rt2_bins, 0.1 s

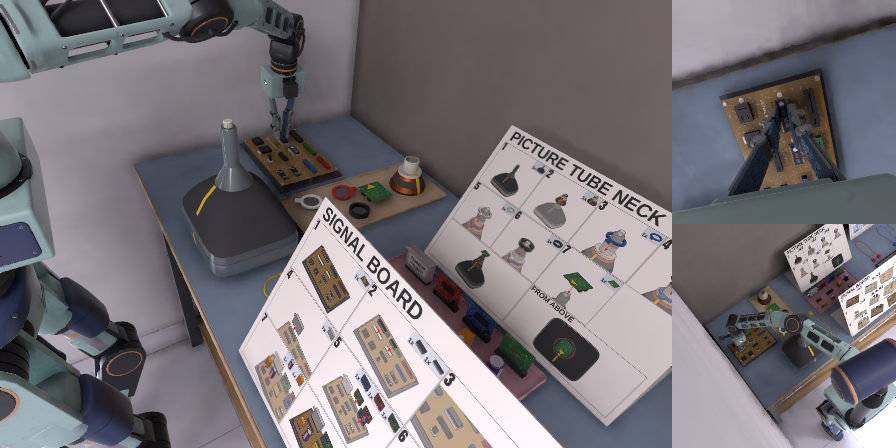R 633 343 50, 0 13 -99, 100 1 0, 14. Base. Camera 181 -629 624, 43 64 -64, 86 -51 6

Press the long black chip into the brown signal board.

0 128 128 130 128 128 128 242 128 128 128
